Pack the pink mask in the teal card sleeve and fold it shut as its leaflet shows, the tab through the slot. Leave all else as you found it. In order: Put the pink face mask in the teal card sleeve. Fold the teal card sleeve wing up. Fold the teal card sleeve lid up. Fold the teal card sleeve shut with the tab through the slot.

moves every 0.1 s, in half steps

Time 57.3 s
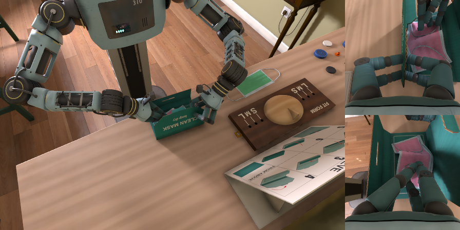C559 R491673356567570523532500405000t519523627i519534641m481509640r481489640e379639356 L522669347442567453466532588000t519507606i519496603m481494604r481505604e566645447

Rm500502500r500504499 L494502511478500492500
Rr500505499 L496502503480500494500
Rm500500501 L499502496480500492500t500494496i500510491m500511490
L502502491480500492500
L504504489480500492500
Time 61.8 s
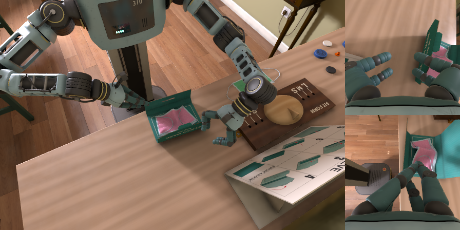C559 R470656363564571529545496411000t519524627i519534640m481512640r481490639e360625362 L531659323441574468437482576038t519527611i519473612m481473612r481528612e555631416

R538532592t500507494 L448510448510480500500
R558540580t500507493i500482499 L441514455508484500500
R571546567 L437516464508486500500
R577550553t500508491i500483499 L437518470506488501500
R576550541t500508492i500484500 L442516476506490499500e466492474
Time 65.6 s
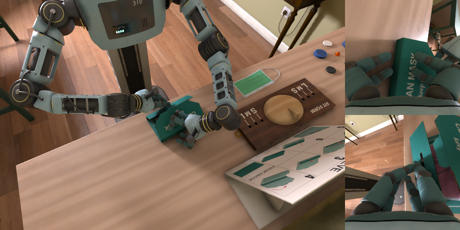C559 R489670370555564554544533416000t519518625i519529641m481512640r481490639e384639354 L503673336425566508450435557038t519527611i519473612m481473612r481527612e541634407

Ri500490499
R500502500t500510492i500488498
Ri500490499
Rt500510493i500491498
Ri500493499
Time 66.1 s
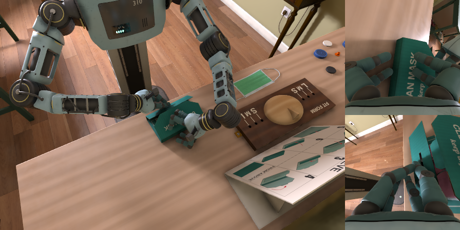C559 R490670370556564553543532416000t519519625i519528640m481512640r481490639e384639354 L503673336425566506449437559038t519527611i519473612m481473612r481527612e543636409

Ri500492499
R500500500498500498500i500492499 L499498504498500498500
R502502498 L499498504495500497500
R502502498496500499500t500509494 L499500504491500496500
R502502498496500499500i500491499 L499500504488500492500
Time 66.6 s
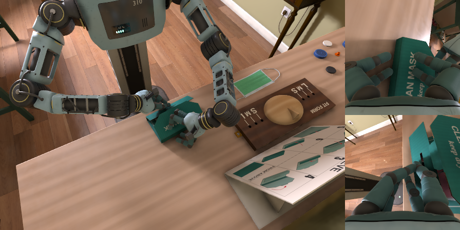C559 R490670370556564552544531415000t519520625i519529640m481512640r481490639e384639355 L503673336427568504448440561038t519527611i519473612m481473612r481527612e544636410

R502502498495498497500 L500500502484500491500
R502504498495498497500t500508493 L500500502483500489500
R502504498495496497500 L498500502481500490500
R502504498493496497500i500490500 L499500504483500489500
Rt500507493 L499502504484500491500
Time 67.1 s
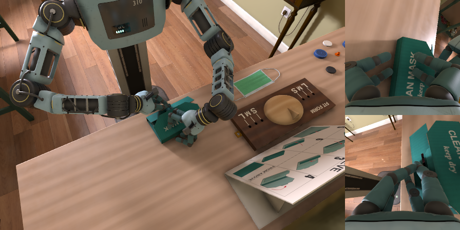C559 R490671369557565551547526415000t519521624i519530640m481512640r481490639e384640355 L503673336432573496444452567038t519527611i519473612m481473612r481528612e548639414

R502502500496496499500 L499502504486500493500
R502502500496496499500 L498502502489500494500
Ri500488499 L500502502491500496500
R500500502t500508494i500489499
Ri500490499
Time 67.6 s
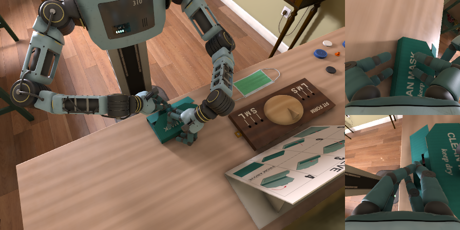C559 R490671368556565551548524416000t519520624i519529640m481512640r481490639e384640354 L503673336435575491442458570038t519527611i519473612m481473612r481528612e550640416

hold
hold
Rt500508494i500490498
R500500502498500498500 L498502502498500498500
hold
R500500500498500498500t500507495 L498504502495500497500
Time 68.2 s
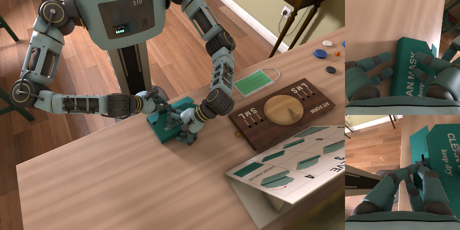C559 R490671369556566550549523416000t519522624i519531639m481512640r481490639e384640355 L503673336435576490442459570038t519527611i519473612m481473612r481528612e550640417

R500498500498500498500 L498504502495500497500
R502498500495500497500t500506495 L500506502493500497500
R502498500495500497500t500506494i500489500 L500506502493500497500
R502500500495500497500 L500506500493500497500
R500500500495500497500m500499500 L500506500495500497500
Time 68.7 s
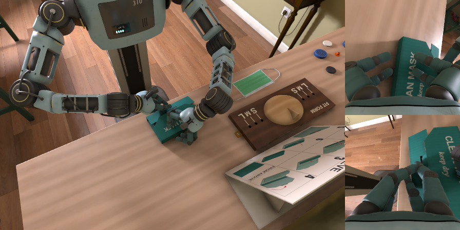C559 R490671368558566549549520415000t519522623i519531640m481511640r481490639e384640355 L503674336437576487441463572038t519527611i519473612m481473612r481527612e551641418

R500500500t500505495 L500506502495502497500
Rm500501500 L500504502
Rt500506496i500489499 L500504502
Rm500502500
Rm500502500
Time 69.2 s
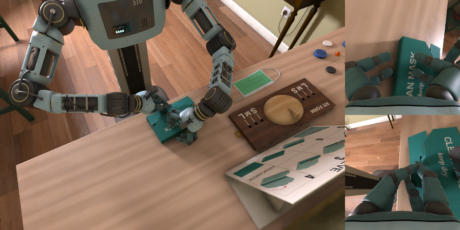C559 R490671368558566548549518415000t519521624i519531640m481510640r481490639e383640355 L503674336438577487441465573038t519527611i519473612m481473612r481527612e551641418

hold
Ri500489499m500502500
Rt500506495m500503500
R502498500m500502500
R502498498498500498500t500506494i500489500m500502499
R504498497496500499500 L500504502498500498500
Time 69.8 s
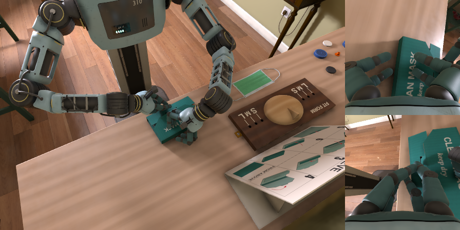C559 R490671368558566548549518415000t519522624i519531640m481509639r481490639e383639355 L503674336438577487441465573038t519527611i519473612m481473612r481527612e551641418

R504498497495500497500m500501499
R502498498495500497500t500506495m500502500 Lr500501501
R502500498i500489499m500503501 L498502502498500498500
R502500498498500498500m500502501
R502500500498500498500m500504501
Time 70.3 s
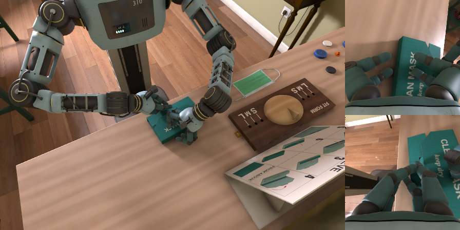C559 R491671367559566546549515414000t519521624i519531640m481508638r481490639e383639355 L503674336438577486441466573038t519527611i519473612m481473612r481527612e551641418

R502500500m500503501
Ri500489499 L500502502498500500500
Rt500506495
Ri500489498m500504502
hold
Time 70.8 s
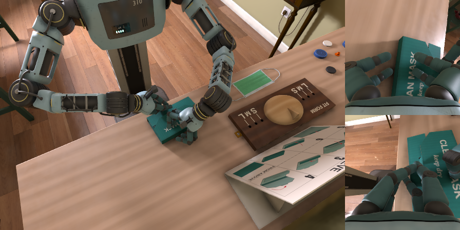C559 R491671367560566545549514414000t519521624i519530640m481508638r481490639e383639355 L503674336438577485441467573038t519527611i519473612m481473612r481528612e551641419

Rt500507496m500503501
Rt500506496m500505501 L498504502
R502500500498500498500t500506495i500489499 L498504502498500498500
R504500497i500489500m500506501
R504500497496500499500m500506501 L500504500
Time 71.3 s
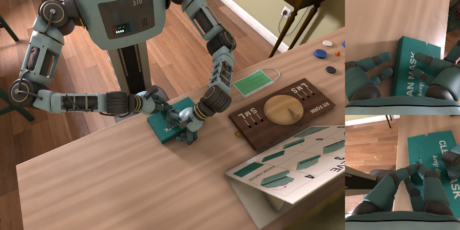C559 R491671367560566545549513414000t519522623i519531639m481509639r481490639e383639355 L503675336439578485441468574038t519527611i519473612m481473612r481528612e551641419

R504500497 L500504500498500498500
R502500498498500498500m500506501 L500506500
L500506502498500498500
Rm500507501 L500508502498500498500
hold
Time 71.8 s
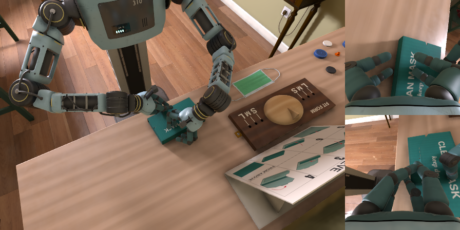C559 R492671366560567544550512414000t519521624i519531640m481509639r481490639e383639355 L503675335439578484440469574038t519527611i519473612m481473612r481527612e552641419

hold
Ri500489499m500506501 L500504502
Rt500506496m500505501 L500502502
L500496502
L500492502
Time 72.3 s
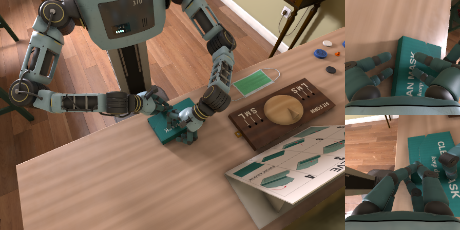C559 R492671366560567544549512414000t519521624i519531640m481509639r481490639e383639355 L503675335440578484440469574038t519527611i519473612m481473612r481527612e552641419

Ri500489499 L498488500
R499498504m500501500
Rt500505495m500498500 L498494502
Rm500497500 Lr500499499
Rt500505494i500489500
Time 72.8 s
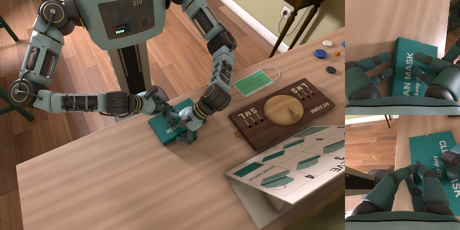C559 R492671366560567544549512414000t519521624i519531639m481512640r481490639e383639355 L503673335440578483440470574038t519527611i519473612m481473612r481528612e552641419

hold
Rt500506495 L500498502t500506505i500494505m500494505r500505505
R495494507496500499500i500489499m500501500 L502488500498498500500r500506505
R490486512493500497500 L508476498496498499500m500495504r500505504
R478470513489502496500 L520458500492492500500
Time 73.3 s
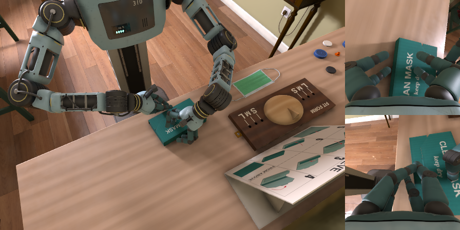C559 R491670366561567543549510414000t519521624i519530640m481511640r481490639e382639355 L503672335440578482440470574049t519533616i519468616m481467616r481532616e552640419

R466454511487502497500 L536442505486488503500t500506505i500493507m500493507r500507507
R454438504487504499500t500506495 L551430510483482506500t500507507i500493507m500493507r500507507e546488541
R445428493488506502500 L563424517481478506500
R441426480490510502500t500506496 L569424526484478503500r500503503
R437428470494514501500i500489498 L571428534488482501500
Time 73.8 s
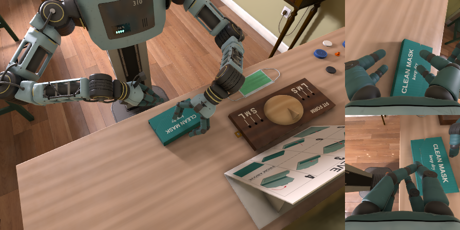C559 R482658366563570534546502411000t519521624i519530640m481512640r481490639e372632356 L514658337441574466431477569064t519540623i519460623m481460623r481539623e561638428

R433432461496518501500 L570432542491484496500
R434438459498520500500i500489499 L567436545492486493500
R443448463498520500500t500506495 L557446539494488493500
R457460472498516500500 L543458532495492495500
R474476483 L526474519
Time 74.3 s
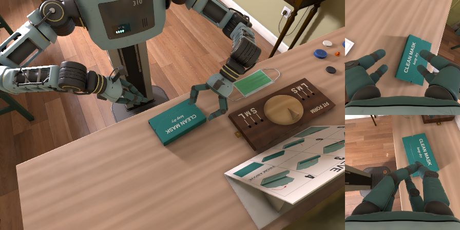C559 R470646358567571524534500406000t519522624i519531639m481512640r481490639e360622361 L527646344448573456424483563064t519540623i519460623m481460623r481540624e569634438

R486490493500504500500
hold
L500498502
hold
R500498502
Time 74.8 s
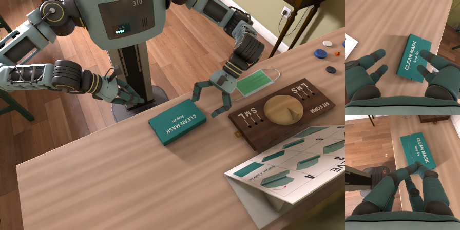C559 R468645357567571523532500405000t519522624i519531639m481512640r481490639e358621362 L529644345448573456424484562064t519540623i519460623m481460623r481540624e570633439

hold
hold
Rt500506496
Ri500488499
hold
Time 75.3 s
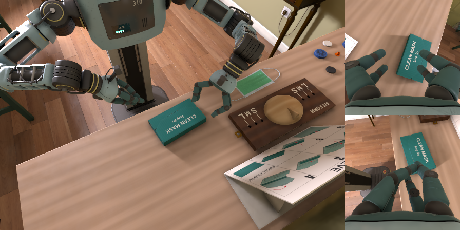C559 R468644357567571523532500405000t519522624i519531639m481512640r481490639e358621362 L529644345448573456424484562064t519540623i519460623m481460623r481540624e570633439

hold
Rt500505495
hold
hold
Ri500489499
hold
Ri500489499
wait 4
Rt500506496
hold
hold
hold
Rt500505495
hold
Ri500489500
hold
hold
hold
Ri500489499
done
